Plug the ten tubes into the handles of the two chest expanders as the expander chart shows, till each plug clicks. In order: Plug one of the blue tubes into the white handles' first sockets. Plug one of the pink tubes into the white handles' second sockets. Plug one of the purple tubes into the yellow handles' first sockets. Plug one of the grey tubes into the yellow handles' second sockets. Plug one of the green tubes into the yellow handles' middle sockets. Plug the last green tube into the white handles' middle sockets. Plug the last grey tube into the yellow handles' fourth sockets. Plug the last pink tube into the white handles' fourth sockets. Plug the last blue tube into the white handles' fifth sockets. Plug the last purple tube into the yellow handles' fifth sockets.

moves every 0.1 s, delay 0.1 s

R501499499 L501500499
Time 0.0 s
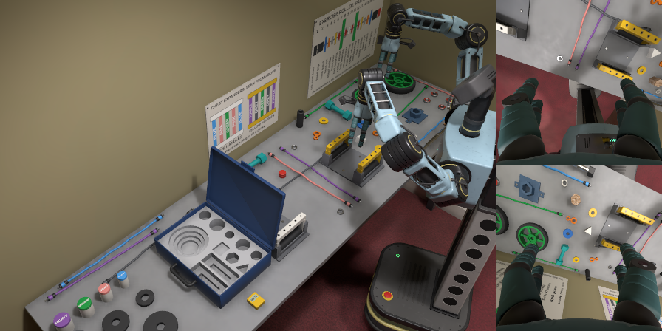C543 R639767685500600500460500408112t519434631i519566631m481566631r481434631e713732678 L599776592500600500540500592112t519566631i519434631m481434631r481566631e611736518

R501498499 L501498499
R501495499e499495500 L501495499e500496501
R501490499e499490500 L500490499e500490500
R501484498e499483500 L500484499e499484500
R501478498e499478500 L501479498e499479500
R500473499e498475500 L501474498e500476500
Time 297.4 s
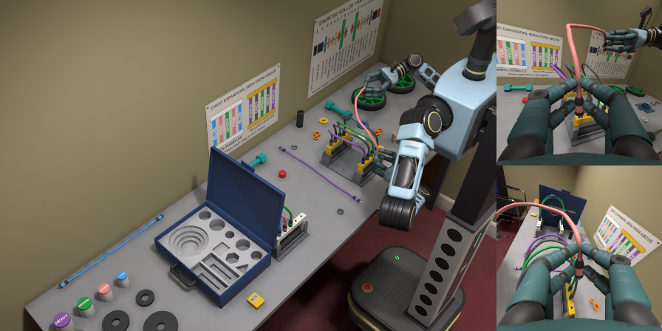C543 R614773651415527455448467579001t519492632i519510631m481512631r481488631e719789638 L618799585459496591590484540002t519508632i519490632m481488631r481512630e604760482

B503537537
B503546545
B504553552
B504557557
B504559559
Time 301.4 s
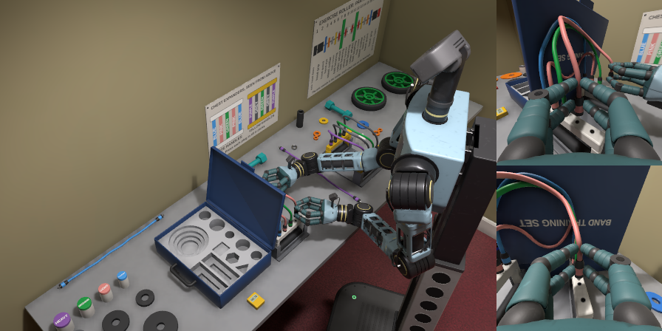C543 R514821567419499442442498581001t519492632i519509631m481512631r481488631e625790578 L542820538401500512512501599002t519508632i519490632m481488631r481512630e618790464

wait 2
L501500499
hold
R500500499 L500501498
L499501497
R499500499 L499501497
hold
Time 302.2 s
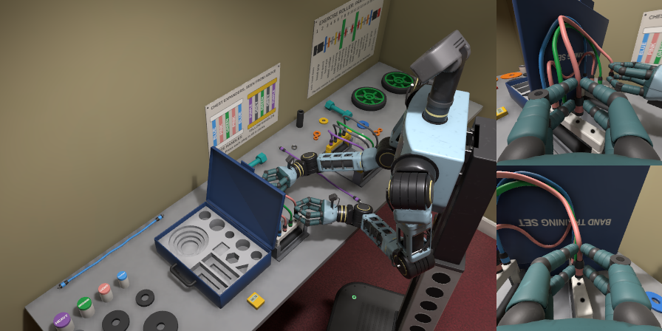C543 R514821567419500442442498581001t519492632i519509631m481512631r481488631e625790578 L542820538401500513513501599002t519508632i519490632m481488631r481512630e618791464

L500500498
R500500500
hold
hold
hold
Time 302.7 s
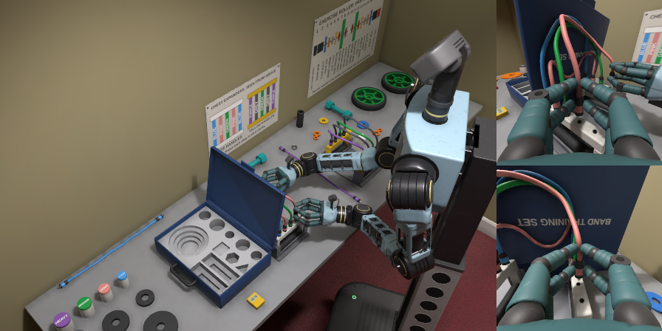C543 R513821567419500442442498581001t519492632i519509631m481512631r481488631e624790578 L542821537401500513513501599002t519508632i519490632m481488631r481512630e618791463

R501499499 L501500500
hold
R502501499500500502500 L502502500500500504500
R503503499499500504500 L503503500501500507500
R503504500499500504500 L503505500
R502504500 L502505500500500504500
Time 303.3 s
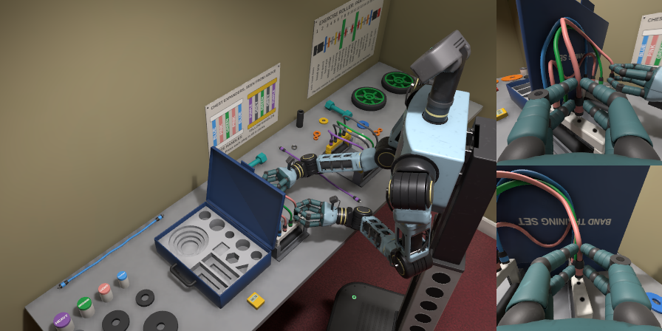C543 R514822567419497442442497581001t519492632i519509631m481512631r481488631e624790578 L542821537401495512512501599002t519508632i519490632m481488631r481512630e617791464

R501505500 L502506499500500501500
R501506499 L501506499
R501507499 L501506499
R501506499501500499500 L501506499500500499500
R501504500 L501506500
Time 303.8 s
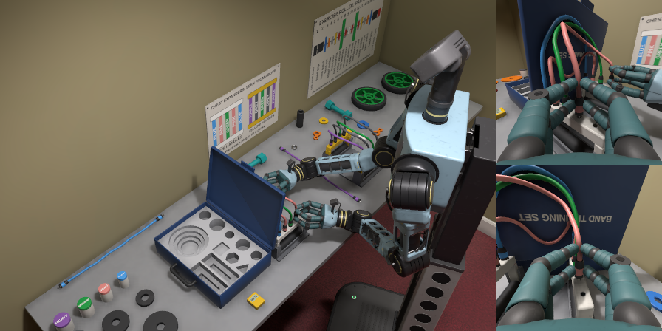C543 R514824567419496442442496581001t519492632i519509631m481512631r481488631e622789578 L543824537401493512512501599002t519508632i519490632m481488631r481512630e615791466

hold
hold
L501503499
hold
hold
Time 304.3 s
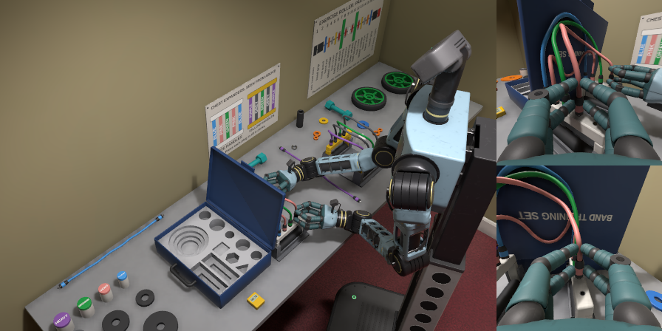C543 R514825567419496442442496581001t519492632i519509631m481512631r481488631e621789578 L543824537401493512512501599002t519508632i519490632m481488631r481512630e615791466

R501504500 L501505499
R501507500501500499500 L501507499499500498500
R501508500501500498500 L501509499
R501509501 L501510499
hold
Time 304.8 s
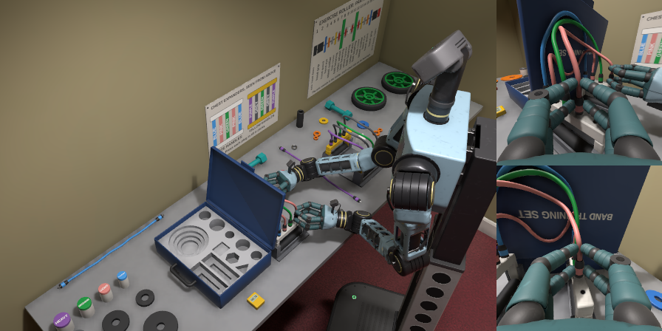C543 R514826567419497442442495581001t519492632i519509631m481512631r481488631e621788578 L543825537401494512512501599002t519508632i519490632m481488631r481512630e615791467

L501506499500500498500
hold
hold
hold
R501504500 L501505499
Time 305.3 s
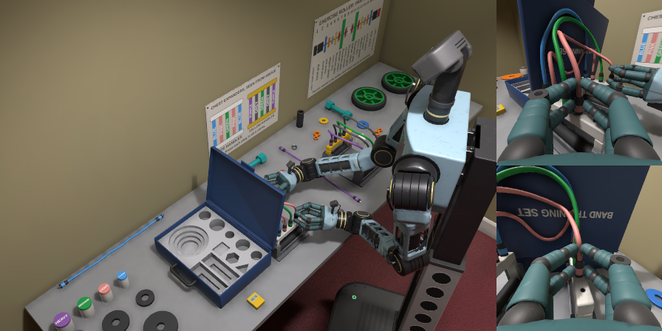C543 R514826567419497442442496581001t519492632i519509631m481512631r481488631e620788579 L543826537401494512512501599002t519508632i519490632m481488631r481512630e615791467

R501503500i500462472m500463474r500536475 L501504500t500472482i500539471m500536475
R501502500t500519488i500471482m500471483r500528484 L501503500500500499500t500481488i500530481m500528484r500472484
R501501500500500500500t500502496i500492494m500491495r500509495 L501502500500500500500t500498496i500508494m500509495r500491495
R501500500t500490499i500508499m500506500r500494500 L501501499t500510499i500492499m500494500r500506500
Rt500489500i500512500m500508500r500492500 L501500499500500500500t500511500i500489500m500492500r500508501
R502499500t500489501i500512501m500509500r500492501 L502500499t500511501i500488501m500492501r500509501
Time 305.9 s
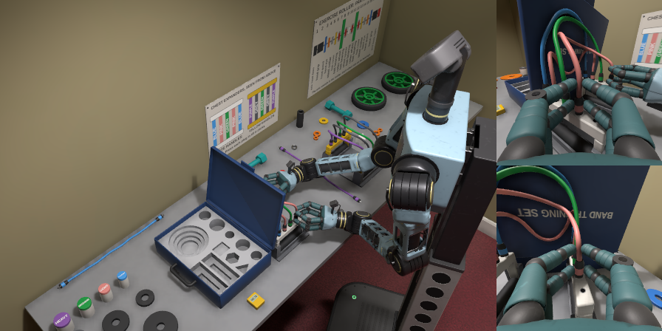C543 R514826567419497442442496581009t519486630i519512630m481515631r481485630e621789578 L543826537401494512512501599010t519514630i519488630m481485630r481515630e615791467

R503498500t500495501i500507501m500505501 L503499499t500505501i500493501m500495501r500505501e498500498
R508497503t500499500i500502500r500498500 L509498498t500501500i500498500m500499500r500502500e500499497
R513497506 L515497498t500499500
R520495512t500501500i500499500m500499500r500501500 L523496496r500499500
R525493516501500501500 L529496494499501500500
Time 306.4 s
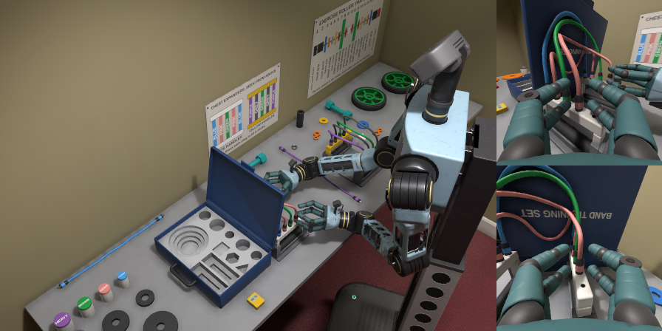C543 R516826568419497442442496581025t519479631i519521631m481521631r481479631e624789578 L545826537401494512512501599025t519521631i519479631m481480631r481521631e615791466

R528492518502501501500 L529496490498504501500
R528490518503503502500t500494500i500506500m500506500r500494500 L526498486496508501500t500506500i500494500m500494500r500506500
R524488516504505503500t500482500i500518500m500518500r500482500 L519500481494511502500t500518500i500482500m500482500r500518500
R521484512505506504500 L512502477492514502500
R517476506505507504500i500512500 L508503476492515503500i500488500
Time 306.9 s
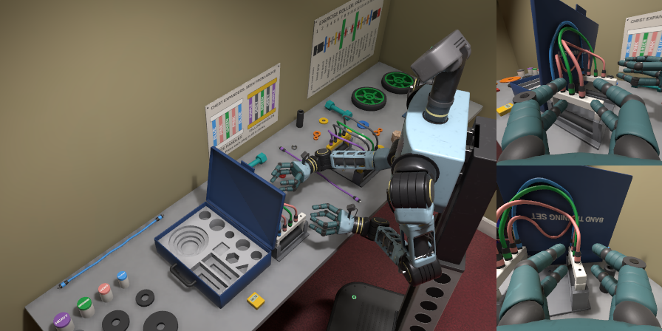C543 R528822576417498445445491583045t519469631i519530631m481530632r481470631e636792578 L557824532403494523522506597045t519531631i519470631m481470631r481530631e620789456

R515467501505507504500 L505503477492515502500
R514456494504506504500 L504503479493514502500
R513447489504506503500 L503503481493513502500
R512442486504505503500 L503502483493512502500
R512439485504505504500 L503502483494511502500
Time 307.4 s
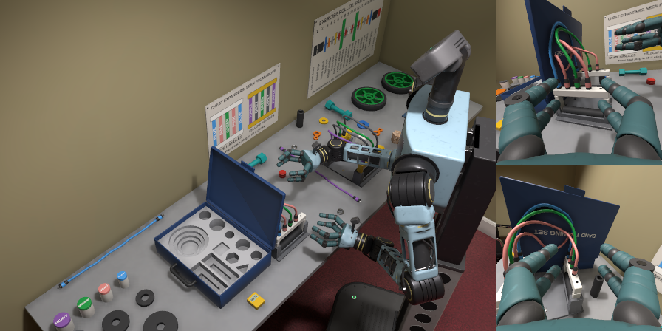C543 R533807576412499453453483587059t519462631i519537631m481538631r481462631e650792572 L559826524409496542541517590060t519538631i519462631m481462631r481538631e616785438

R512439485504505504500 L503502483494511502500
R512439485503505504500 L503503483494511502500
R511439485503505503500 L503503484493511502500
R511439485503505503500e510495484 L503502484494511502500
R511443486503505503500e505496481 L503502485494510501500
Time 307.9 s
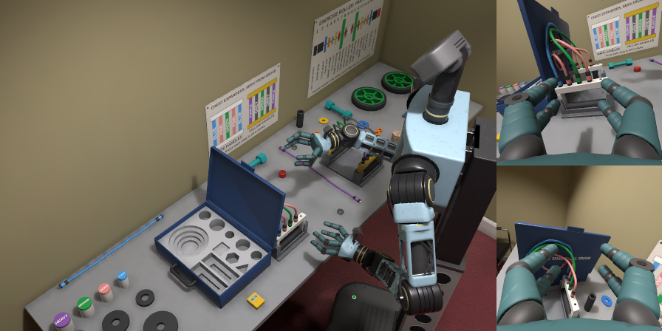C543 R539778569408498460462475589059t519462631i519538631m481538631r481462631e661789567 L561827516419499559557528578060t519538631i519462631m481462631r481538631e610779426

R510451489503504503500e501496481 L502502486495509501500
R507463492503503503500 L502501490496507501500
R505475495 L501501494498505501500
R502487497
R501494499
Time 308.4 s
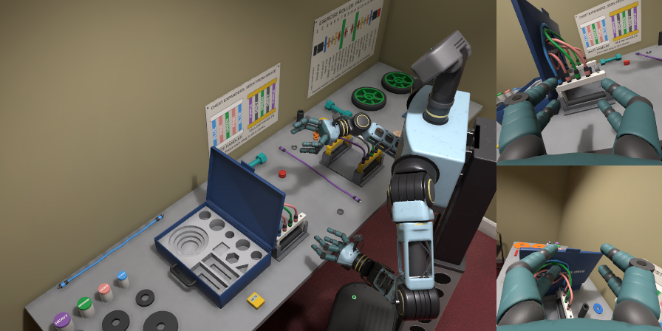C543 R542760565406497465468470590059t519462631i519538631m481538631r481462631e662788560 L562828511427502568565533569060t519538631i519462631m481462631r481538631e605774419

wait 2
R501500501
L500499500
R501495501e501495499 L500494500e497494499
R501487501e500486499 L501486500e497486499
R500478500e500478499 L501478501e498478500
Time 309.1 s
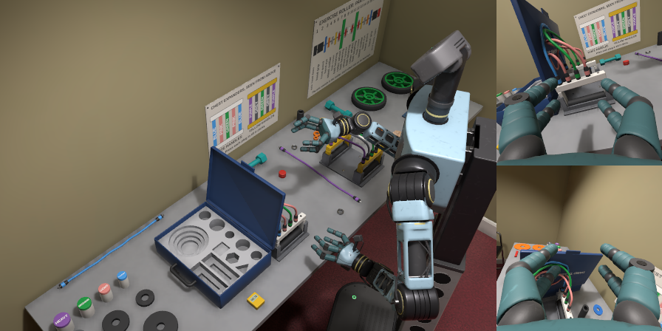C543 R543759565406496465468470590059t519462631i519538631m481538631r481462631e661787560 L562827511427502568565533568060t519538631i519462631m481462631r481538631e604773419

R500474500e500474500 L501474501e500474500
R501475500e501474500 L501475501e500475501
R501482501e501480500 L500482500e500481500
Re501490500
hold
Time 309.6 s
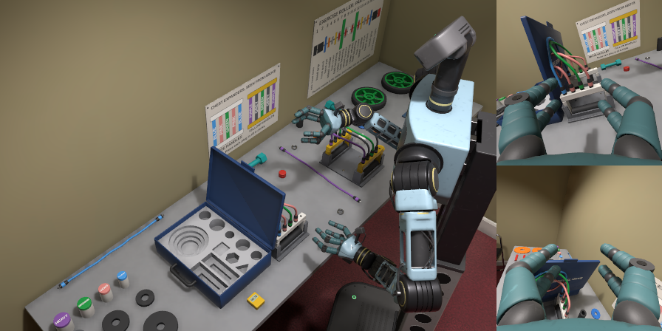C543 R543749565406496465468470590059t519462631i519538631m481538631r481462631e661777559 L562817511427502568565533568060t519538631i519462631m481462631r481538631e604763419

hold
hold
L501499501 B502503499
B507510496
B514519492
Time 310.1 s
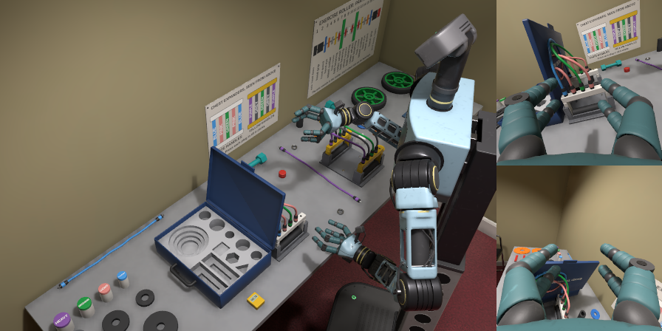C543 R542748565406496465468470590059t519462631i519538631m481538631r481462631e661777559 L561816511427502568565533568060t519538631i519462631m481462631r481538631e603762419

B520527488
B526534485
B531540483
B534545481
R499500500 B537549479
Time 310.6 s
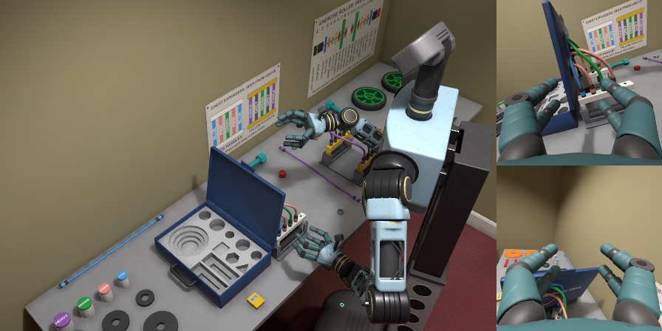C543 R526748558405496470473470591059t519462631i519538631m481538631r481462631e646777548 L542817503431502572569533565060t519538631i519462631m481462631r481538631e582762410

B540551478
B541553477
B541553477
B540551478
B537549479
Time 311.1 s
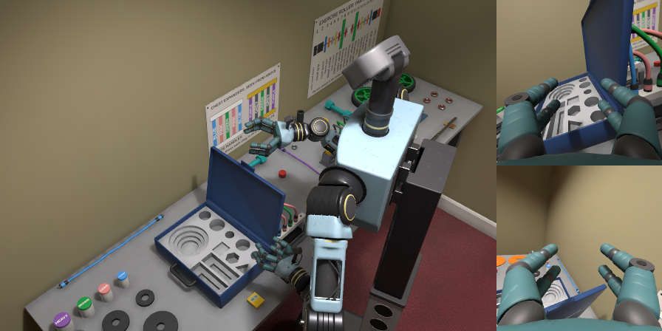C543 R498748549402496478480470593059t519462631i519538631m481538631r481462631e619777529 L510817493437502578574533559060t519538631i519462631m481462631r481538631e543762397

B534545480
B530540483
B525533486
B520526489
B514519492
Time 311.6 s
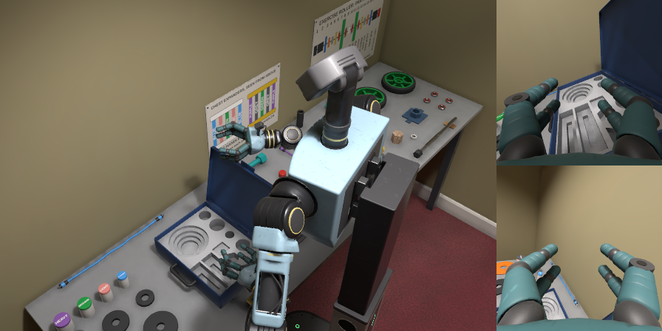C543 R477748544401497485487470594059t519462631i519538631m481538631r481462631e595777515 L485817488443502582578533554060t519538631i519462631m481462631r481538631e510762389

B508511495
B503505498
L503499500 B503507497
B507516494
B512526490
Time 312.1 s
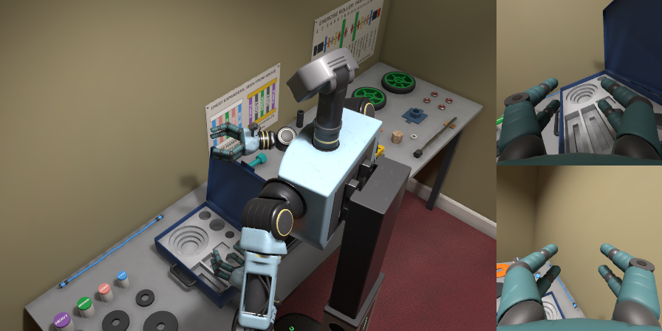C543 R474748543401496487489470595059t519462631i519538631m481538631r481462631e588777511 L480816487444502583579533552060t519538631i519462631m481462631r481538631e501762387

B516535486
B519542483
B522548481
B525553480
B527557478
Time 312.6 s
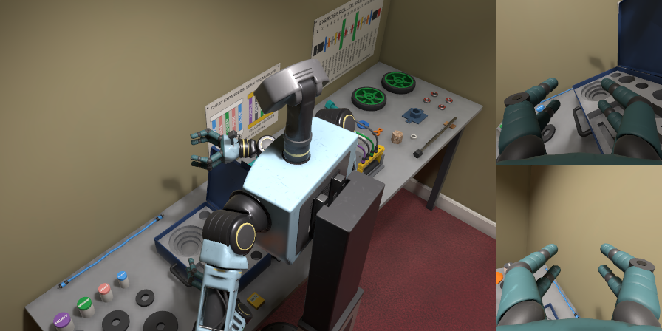C543 R456748535400496493494470595059t519462631i519538631m481538631r481462631e571777498 L460817478449502586582533548060t519538631i519462631m481462631r481538631e478762379

B528559477
B528560476
B528559477
B526557478
B524553479
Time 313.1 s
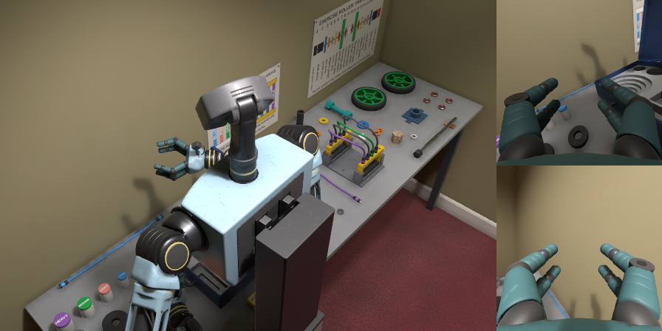C543 R431748525400496501502470595059t519462631i519538631m481538631r481462631e543777479 L429817468457502590585533540060t519538631i519462631m481462631r481538631e439762368

B522548481
B520542484
B516534486
B512526489
B508517493
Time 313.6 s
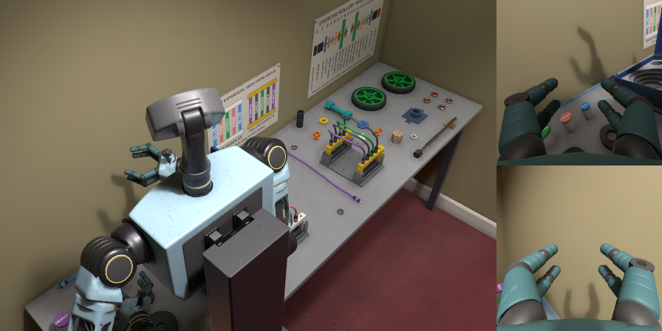C543 R412748520400497508509470595059t519462631i519538631m481538631r481462631e520777466 L407817464463502593588533535060t519538631i519462631m481462631r481538631e409762363

B504508497
hold
hold
hold
hold
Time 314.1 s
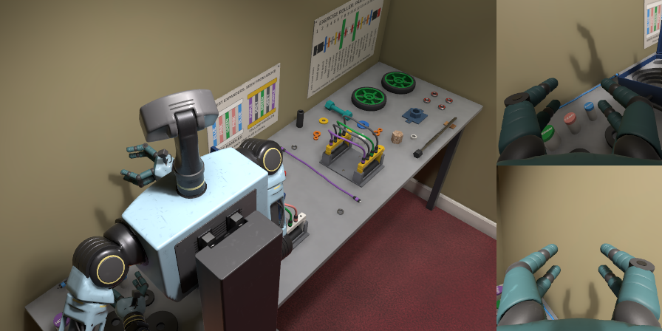C543 R411748520400496509509470595059t519462631i519538631m481538631r481462631e515777464 L405816463464502593588533534060t519538631i519462631m481462631r481538631e403762362

hold
hold
hold
hold
R501504502500500498500t500490500i500510500m500509500r500490500 L500501502499501500500t500509500i500490500m500490500r500510500
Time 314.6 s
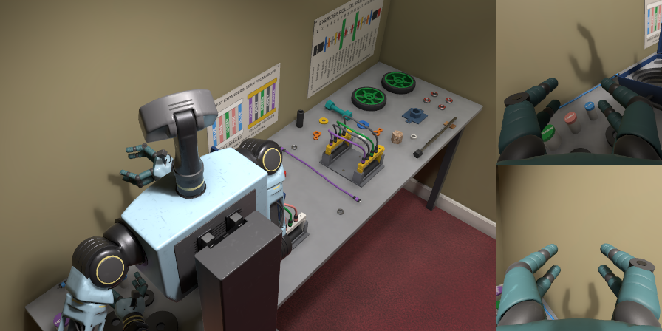C543 R410748520400496509509470595059t519462631i519538631m481538631r481462631e515777464 L404817463463502593588533534060t519538631i519462631m481462631r481538631e403762362

R501510503501499495500t500483500i500517500m500516500r500483500 L497502503497503501500t500521500i500479500m500478500r500522500
R500519506502498491500 L493505506494507502500t500520501i500476500m500476500r500524500
R500528509503498487500 L490507509491510502500t500516499
R500537512504497483500 L487509512488513502500t500508499
R500542513505497480500 L486510513486515503500
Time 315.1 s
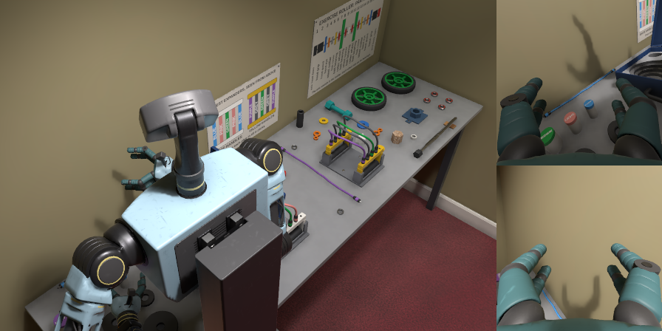C543 R410756522401508507504467594092t519446631i519553631m481553632r481446631e515778467 L402819465472509595590537523107t519561631i519438632m481438631r481562631e400761362

R500545514505496479500 L485510514485516503500
R500545514505496478500e495505522 L484511514485516503500
R501545514505497478500e493505522 L484511514485516503500
R500545514505497478500e492504522 L484511514485516504500
R500545514505497478500e492504523 L485511514485516504500
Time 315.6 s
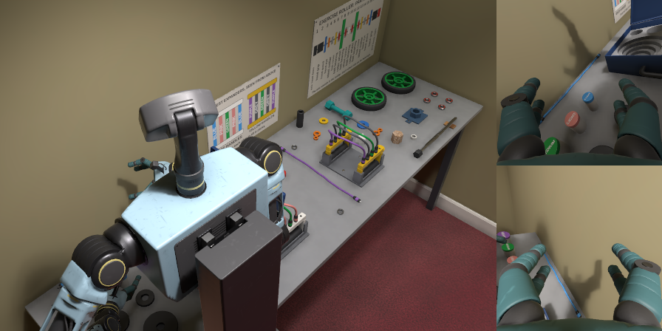C543 R409775527406535503488461591093t519445631i519554631m481554631r481446631e514780476 L396824471492527596591542496111t519564631i519436631m481437631r481563631e389756364

R500544514505496478500 L485511514484516503500
R501543513505496479500 L483510513483514503500
R502542513505496479500 L481510512482512503500
R504539513504495480500 L478509510481509504500
R506537513504494481500 L476508508480507504500
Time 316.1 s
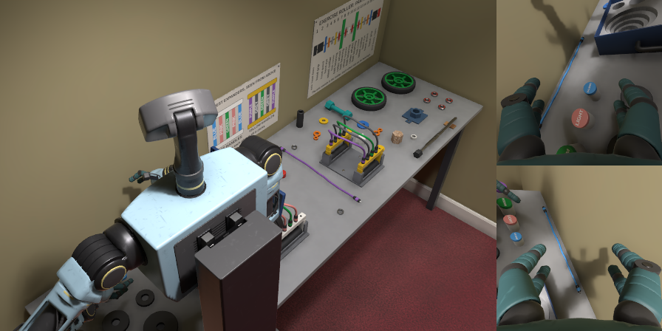C543 R409797534424565502468460586093t519445631i519554631m481554631r481446631e510781487 L388830477512552584584541463111t519564631i519436631m481437631r481563631e377753372

R507535513503494482500 L475508506479504505500
R507533514503494483500 L474508506478503505500
R507533513503493483500 L474508506478502505500
R507533514503493483500 L473507506478502505500
R507533513503493483500 L474507506478502505500
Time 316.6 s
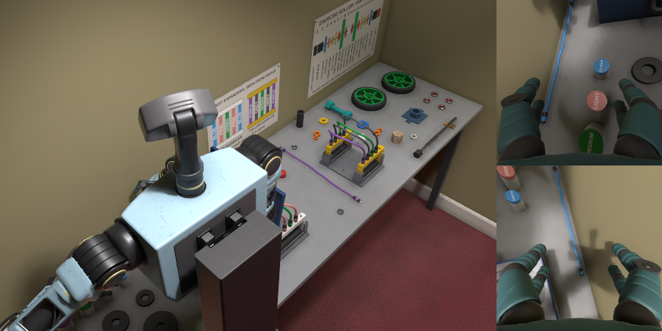C543 R412813540444583499450467580093t519445631i519554631m481554631r481446631e506781498 L376834480512577563579531446111t519564631i519436631m481437631r481563631e372752379

R507533513503493483500 L474507506478503505500
R507533513504493483500 L474508506478503505500
R507533513504494483500 L474508506478502505500
R506533513503494483500 L474508506477502505500
R506532513503494483500 L474508506478502505500
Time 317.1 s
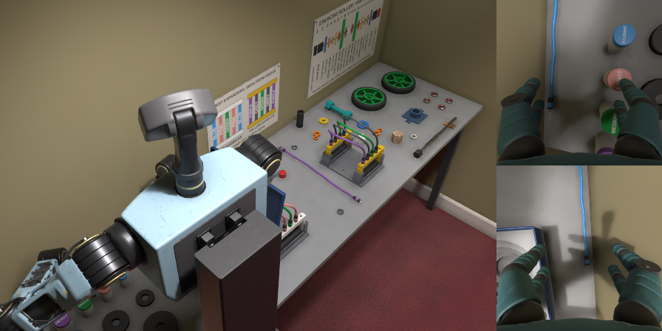C543 R415829546468595500435478572093t519445631i519554631m481554631r481446631e500778507 L364839482509594533575516435111t519564631i519436631m481437631r481563631e368754393

R506530512503494484500 L476507506479502505500
R505527510503494486500 L478507504481502505500
R504520507502495490500 L484505502486502504500
R503512504502497493500 L490503501491501503500
R503505502 L495501500
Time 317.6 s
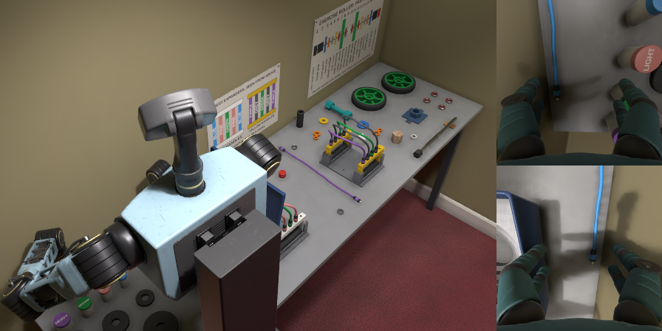C543 R417841551488599501425490566093t519445631i519554631m481554631r481446631e490774513 L354842483504600506572501431111t519564631i519436631m481437631r481563631e368755411

L499500500
hold
hold
R500500499
R500501499t500497500i500504500m500504500r500497500 L501500500
R501506500499502499500 L501505500
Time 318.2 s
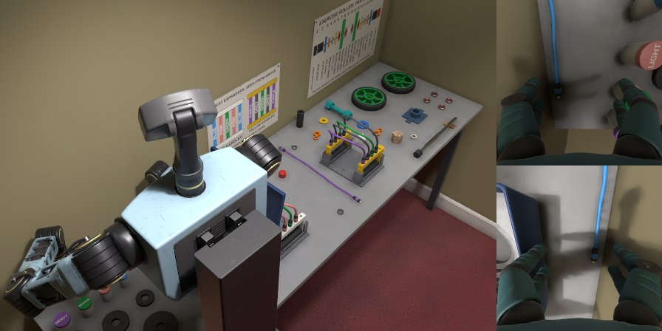C543 R417842552490600502425491565093t519445631i519554631m481554631r481446631e489774514 L353842483503600503572500431111t519564631i519436631m481437631r481563631e369755414

R501512500498503497500i500503500 L500512499
R501522501496505496500 L500522500
R500528501496505496500 L500528500
R500528500497504497500 L500528500
R501523499 L501524500
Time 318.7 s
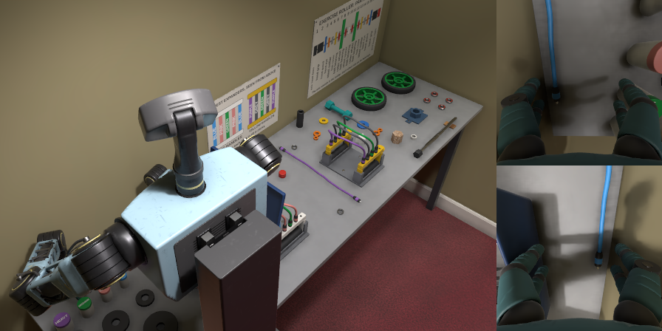C543 R417849552495600499428497569100t519442631i519558631m481558631r481443631e483771515 L353849484503600503572500431111t519564631i519436631m481437631r481563631e371758417

R501514499 L502515500500500501500
R501507499 L502507500
hold
hold
hold
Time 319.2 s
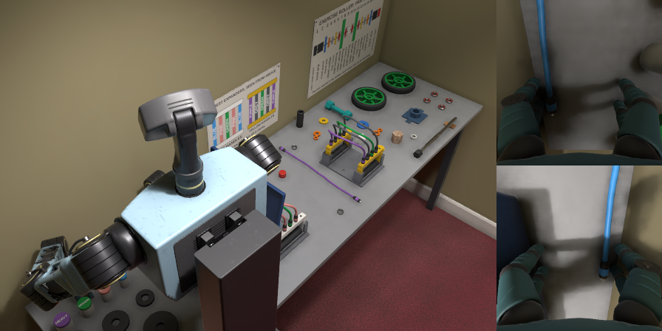C543 R417856552496600498429499570100t519442631i519558631m481558631r481443631e478768516 L353856484503600503572500431111t519564631i519436631m481437631r481563631e375760421

Rt500506500i500494500m500495500r500506500 Lt500493500i500505500m500506500r500495500
Rt500512500i500488500m500489500r500512500 Lt500487500i500511500m500512500r500489500
Rt500512500i500488500m500489500r500512500 L501499499t500488500i500511500m500512500r500489500
Rt500511500i500488500m500489500r500512500 Lt500488500i500510500m500511500r500489500
Rt500512500i500488500m500489500r500512500 Lt500488500i500510499m500511500r500490499
Rt500512500i500488500m500489500r500512500 Lt500488500i500510499m500512500r500489499
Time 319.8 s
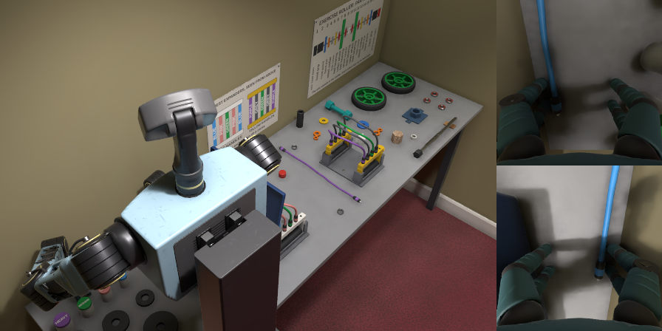C543 R417856552496600498429499570074t519455631i519546631m481547631r481455631e478768515 L353856484503600503572500431086t519550631i519448632m481449631r481552632e375760421

Rt500512500i500488500m500489500r500512500 Lt500488500i500511500m500512500r500489500
Rt500512500i500488500m500489500r500512500 Lt500488500i500512500m500512500r500488500
Rt500512500i500488500m500488500r500512500 Lt500488500i500512500m500512500r500488500
Rt500511500i500488500m500488500r500512500 Lt500488500i500512500m500512500r500488500
Rt500506500i500493500m500487500r500506500 Lt500488500i500512500m500512500r500488500
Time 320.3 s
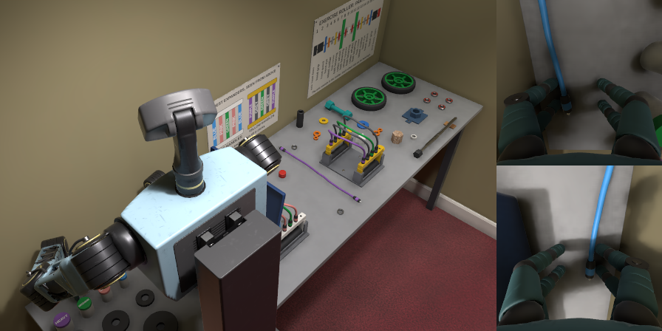C543 R417856552496600498429499570038t519474631i519529631m481531632r481472631e478768515 L353856484503600503572500431051t519530631i519464631m481465631r481535631e375760421

Rt500504500i500495500m500494500r500506500 Lt500495500i500512500m500512500r500488500
Ri500498499m500498499r500502499 Lt500496500i500511500m500506500r500493500
Rt500506498i500493498m500494498r500508498 Li500506500m500506500r500495500
Rt500500499i500497500m500497500r500502500 Li500501500m500502500r500498500
Rt500499500m500498500 Lt500494498i500507497m500509497r500491497
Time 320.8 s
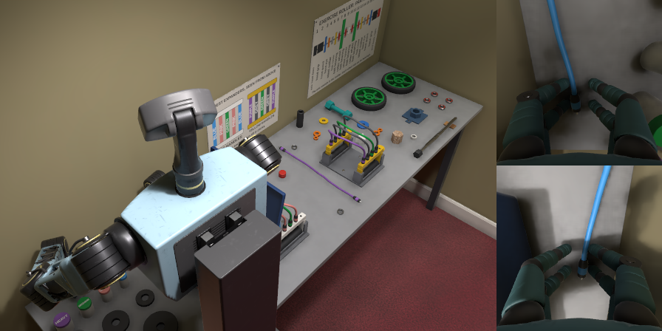C543 R417856552496600498429499570023t519482631i519521631m481521631r481480631e478768516 L353856484503600503572500431025t519520631i519478631m481478631r481522631e375760421

Lt500499500i500501500m500502500r500499500
Li500501500r500499500
Lm500498501
R501501499 L501501499
R501503499t500505500i500495500m500495500r500505500 L501503499t500495500i500504500m500505500r500496500
